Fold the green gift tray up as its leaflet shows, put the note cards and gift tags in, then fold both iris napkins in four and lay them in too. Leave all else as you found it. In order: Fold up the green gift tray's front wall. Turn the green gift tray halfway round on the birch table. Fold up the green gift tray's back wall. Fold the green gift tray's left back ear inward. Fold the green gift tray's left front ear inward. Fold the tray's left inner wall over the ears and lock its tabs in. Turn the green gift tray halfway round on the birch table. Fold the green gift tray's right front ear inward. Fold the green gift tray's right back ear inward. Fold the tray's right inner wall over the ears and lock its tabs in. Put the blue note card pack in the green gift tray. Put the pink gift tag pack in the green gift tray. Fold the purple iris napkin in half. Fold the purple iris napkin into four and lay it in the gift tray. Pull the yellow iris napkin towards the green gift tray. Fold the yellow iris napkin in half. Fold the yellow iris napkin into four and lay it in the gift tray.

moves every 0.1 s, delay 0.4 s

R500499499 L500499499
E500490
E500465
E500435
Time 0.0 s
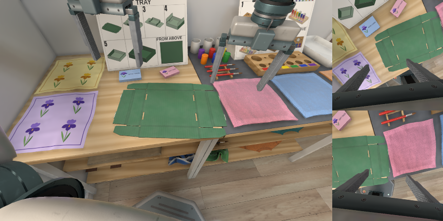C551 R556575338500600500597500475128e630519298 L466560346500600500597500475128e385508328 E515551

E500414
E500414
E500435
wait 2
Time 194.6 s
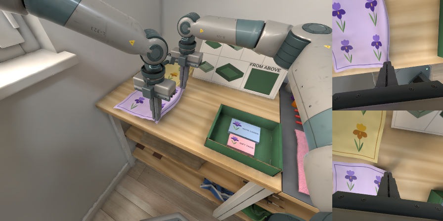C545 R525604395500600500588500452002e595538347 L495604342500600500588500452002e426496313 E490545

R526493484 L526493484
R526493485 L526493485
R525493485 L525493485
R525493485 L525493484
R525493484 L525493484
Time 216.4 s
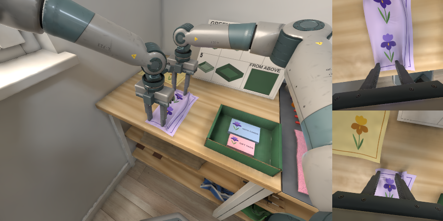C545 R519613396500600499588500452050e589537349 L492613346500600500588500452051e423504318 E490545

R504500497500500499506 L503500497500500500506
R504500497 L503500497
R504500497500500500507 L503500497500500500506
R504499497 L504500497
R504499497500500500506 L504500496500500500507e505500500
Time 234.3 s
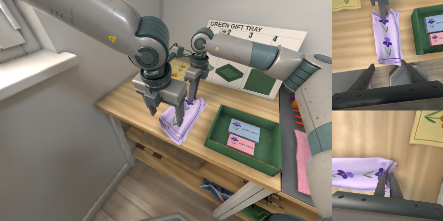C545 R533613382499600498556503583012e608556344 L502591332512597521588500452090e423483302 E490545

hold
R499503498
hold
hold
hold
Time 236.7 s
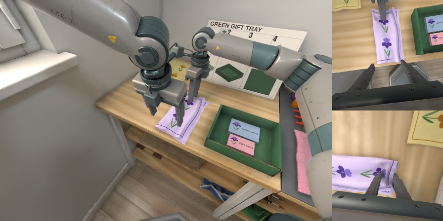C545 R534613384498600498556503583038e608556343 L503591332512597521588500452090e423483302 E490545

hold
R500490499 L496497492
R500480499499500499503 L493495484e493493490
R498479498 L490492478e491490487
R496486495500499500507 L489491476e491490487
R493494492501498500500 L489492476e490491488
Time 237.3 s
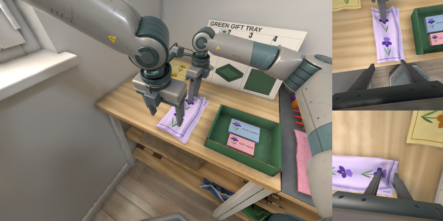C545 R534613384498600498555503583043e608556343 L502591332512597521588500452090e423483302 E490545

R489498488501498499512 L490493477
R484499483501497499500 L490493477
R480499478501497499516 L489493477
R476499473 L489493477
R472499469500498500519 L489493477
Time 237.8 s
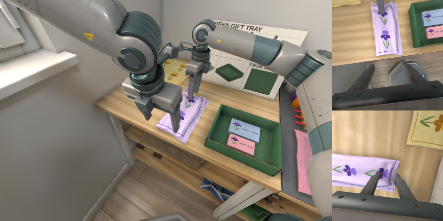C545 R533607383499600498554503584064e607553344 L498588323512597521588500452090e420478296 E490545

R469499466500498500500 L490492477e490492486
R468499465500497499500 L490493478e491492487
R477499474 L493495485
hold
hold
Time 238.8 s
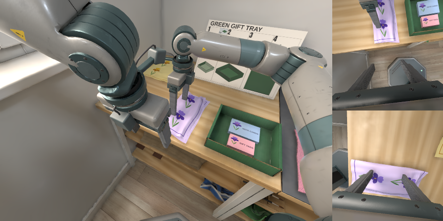C545 R516607364501600499549500587100e597553348 L492584308512597521588500452090e413472286 E490545

R500506499
R500509499
R500509499
R500509500
R500508500
R500505500
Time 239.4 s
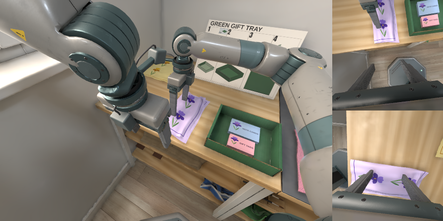C545 R516609364501600499549501587100e598554348 L492584308512597521588500452090e413472286 E490545

hold
hold
hold
hold
hold
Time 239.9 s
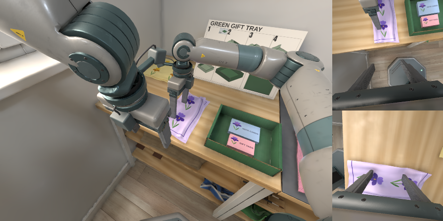C545 R516612364501600499549501587100e598556348 L492584308512597521588500452090e413472286 E490545

hold
R500500499
hold
hold
R500499499
hold
hold
R500500499
R500502499
R500503499
R500503499
R500503499
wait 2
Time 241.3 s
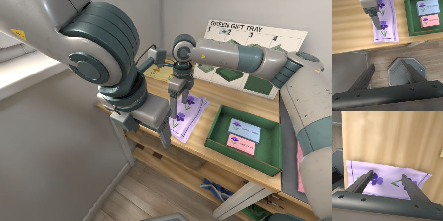C545 R516613364501600499549500587099e598556348 L492584308512597521588500452090e413472286 E490545

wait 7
R500502498500500500500
hold
hold
R500503499500500500496
hold
R500502498
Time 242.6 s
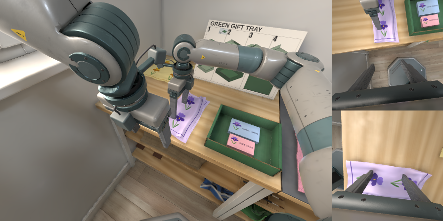C545 R516613364501600500549500587099e598556348 L492584308512597521588500452090e413472287 E490545

hold
R500503499500500499496
hold
R500502499
hold
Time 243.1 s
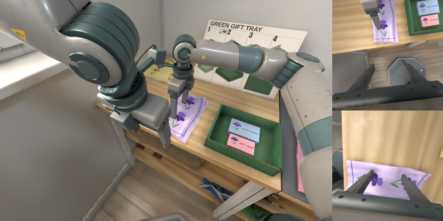C545 R516613364500600500549500587096e598556348 L492584308512597521588500452090e413472287 E490545

R500503499500500500495
hold
R500502499
hold
R500502499500500500495
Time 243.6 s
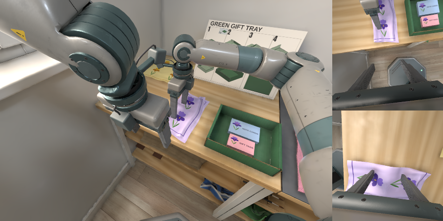C545 R516613364501600500549500587088e598556348 L492584308512597521588500452090e413472287 E490545

R500503498
hold
hold
R500502499499500499496
hold
R499503499
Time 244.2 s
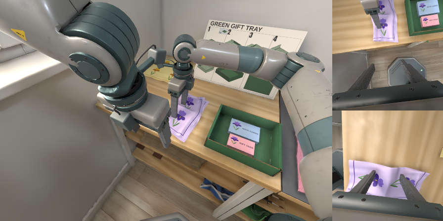C545 R516613364500600500549500587084e598556348 L492584308512597521588500452090e413472287 E490545

hold
R499502498500500500495
hold
hold
R500503499
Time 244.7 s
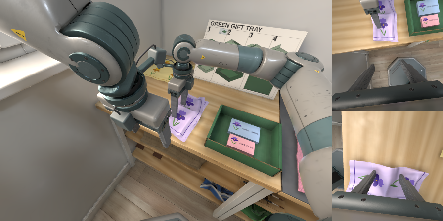C545 R516613364501600500549500587080e598556348 L492584308512597521588500452090e413472287 E490545

R500502499500500500496
hold
hold
R500503499
R500503499500500500495
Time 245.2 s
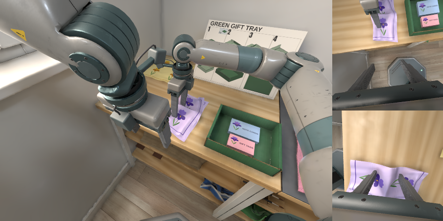C545 R516613364501600500549500587072e598556348 L492584308512597521588500452090e413472287 E490545

hold
R500502498
hold
R500503498500501500496
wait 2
R500502499
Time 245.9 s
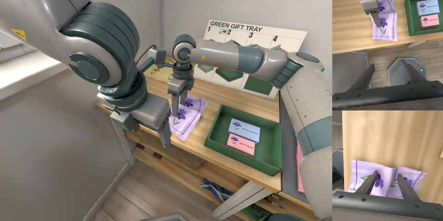C545 R516613364500600500549500587068e598556348 L492584308512597521588500452090e413472287 E490545

R500502499499500499496
hold
R499503499
R499503499500500500500
R500503499500500500495
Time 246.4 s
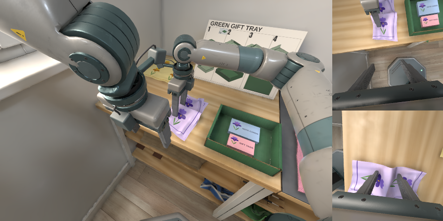C545 R516613364500600500550500587061e598557348 L492584308512597521588500452090e413472287 E490545

R500502499
hold
R500503498
R500503498500500500495
hold
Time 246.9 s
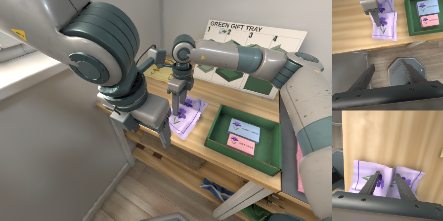C545 R516613364501600500549500587056e598556348 L492584308512597521588500452090e413472287 E490545

R500502499
hold
hold
hold
R500502499500500500495
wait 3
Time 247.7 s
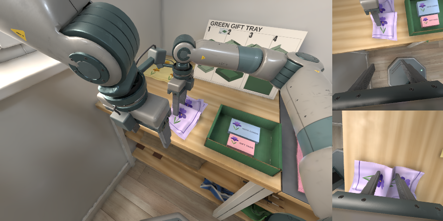C545 R516613364501600500549500587052e598556348 L492584308512597521588500452090e413472287 E490545

R500503499500500500495
hold
R500502499
hold
R500502499500500499495
hold
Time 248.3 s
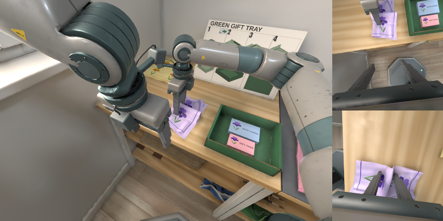C545 R516613364500600500549500587043e598557348 L492584308512597521588500452090e413472287 E490545

hold
hold
R500502499500500500495
hold
hold
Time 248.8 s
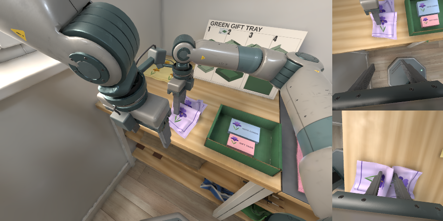C545 R516613364501600500549499587038e598556348 L492584308512597521588500452090e413472287 E490545

hold
R500502499500500500495
hold
hold
hold
R500502499500500500495
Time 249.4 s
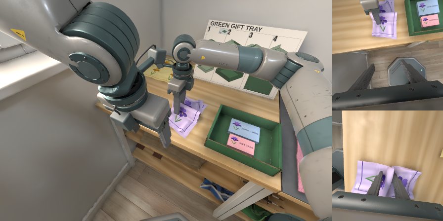C545 R516613364501600500549500587034e598556348 L492584308512597521588500452090e413472287 E490545

hold
hold
hold
R500502499500500499495
hold
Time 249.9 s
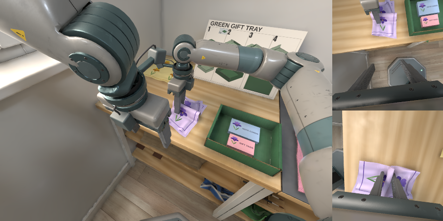C545 R516613364500600500549500587025e598557348 L492584308512597521588500452090e413472287 E490545

hold
hold
R500502500500500500495
hold
hold
hold
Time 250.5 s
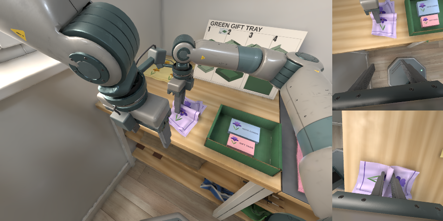C545 R516613364501600500549499587020e598556348 L492584308512597521588500452090e413472287 E490545

R500502499500501500495
hold
hold
hold
R500502500500500500494
R500502500500500500494
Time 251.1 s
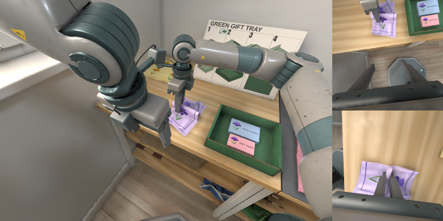C545 R516613364501600500549500587012e598556348 L492584308512597521588500452090e413472287 E490545

R500502499500500500495
R500502499500500500495
R500502499500500500495
hold
hold
hold
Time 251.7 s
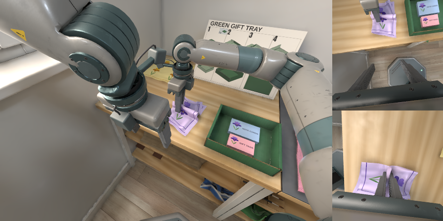C545 R516613364500600500549500587009e598557348 L492584308512597521588500452090e413472287 E490545

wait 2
R500493500
R500484500
R500476500
R500473498
R500473498500501500500
R500473498
R501473499500502499500
R501473498500502499500
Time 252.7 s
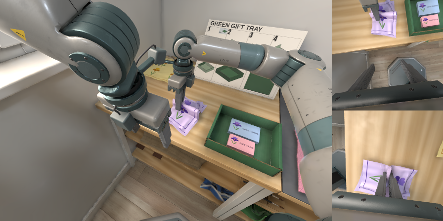C545 R516609364500600500550500587009e598554347 L492584308512597521588500452090e413472286 E490545

R501473498500502500500e500478498
R502474497500502500500e502472496
R503474497500502500500e504473495
R503474497500502500500
R503473497500502500500
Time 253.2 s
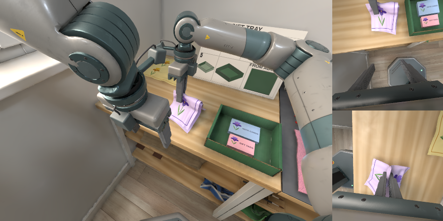C545 R517597364501600500551500586009e597548348 L492584308512597521588500452090e413472286 E490545

R504475497500502500500
R503482497
hold
hold
hold
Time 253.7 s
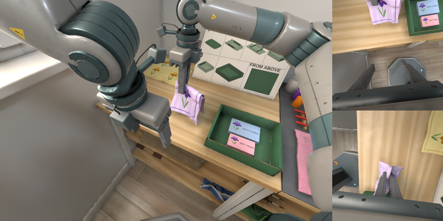C545 R518584363501600500554500584009e598536346 L492583308512597521588500452090e413472286 E490545

hold
hold
hold
hold
R501499498500507500500
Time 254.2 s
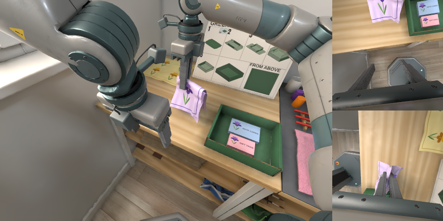C545 R519581362501600500555500584009e599535345 L492583308512597521588500452090e413472286 E490545

R503499498500514500500
R505499497500518500500e507490495
R506499497500519500500e508484493
R507498496500519500500e508485493
R507498496500519500500
R508499496500519500500
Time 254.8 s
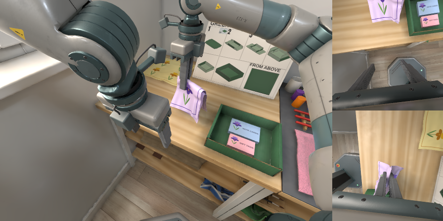C545 R520581362500600500563500577009e600533344 L492583308512597521588500452090e413472286 E490545

R509499496500519500500
R509499496500519500500
R509499495500519500500
R509499495500519501500
R509499495500519502500
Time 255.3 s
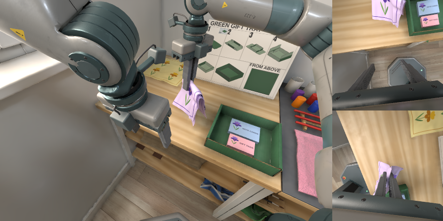C545 R523581361500600500584500555009e604529342 L492584308512597521588500452090e413472286 E490545

R510500494501519503500
R511501494501519504500e518501490
R511501494501518504500e521500488
R512501493500518504500
R513501493500518504500
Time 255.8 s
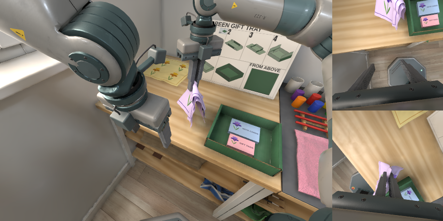C545 R527581359499600500596501527008e610529339 L492584308512597521588500452090e413472286 E490545

R514502492501519504500
R515502492501519504500
R515502491501518504500
R515502491501517504500
R516502491501515505500
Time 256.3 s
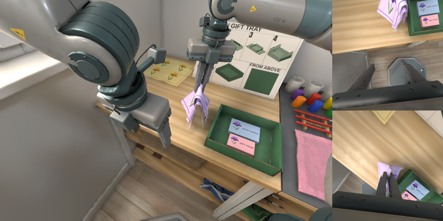C545 R533582357492600502600508499008e620530333 L492584308512597521588500452090e413472286 E490545

R517503490502512507500
R518504489503509509500
R519505488503507510500
R521505487503507510490
R521506487503507510500
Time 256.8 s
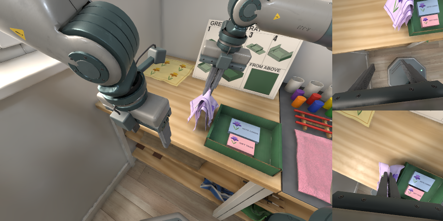C545 R540584354486599507595515472004e631533325 L492584308512597521588500452090e413472286 E490545

R521507487504506510500
R520507487504504510500
R519507488505503509500
R519509489504501509500
R518510489504500508500
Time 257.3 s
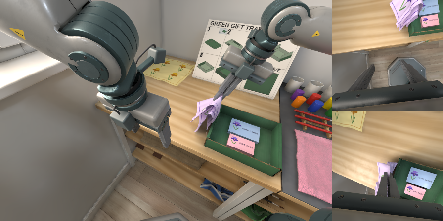C545 R549586349474596514588530463003e644540312 L492584308512597521588500452090e413472287 E490545

R518511489504500508500
R518511488505500508500
R518512488505500508500
R518512488504500508500
R518512489504500507500
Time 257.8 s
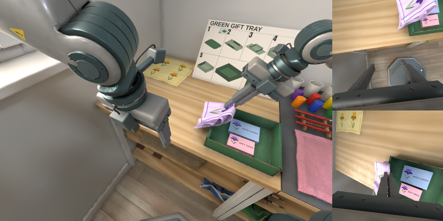C545 R559591344459589522581546463003e660550288 L492584309512597521588500452090e412472287 E490545

R518512489504500506500
R518512489504500506500
R518512489503500506500
R519512489502500505500
R519512489502500503500
